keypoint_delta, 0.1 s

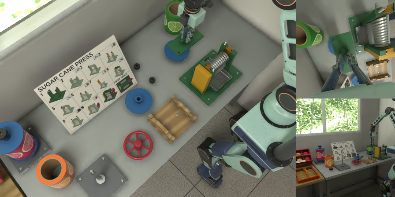R 165 1002 748, 0 100 0, 66 0 -75, 14. Base. Camera 1982, 0 91 41, 100 1 0

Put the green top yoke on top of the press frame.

R537470479506500493497499504 B500500500
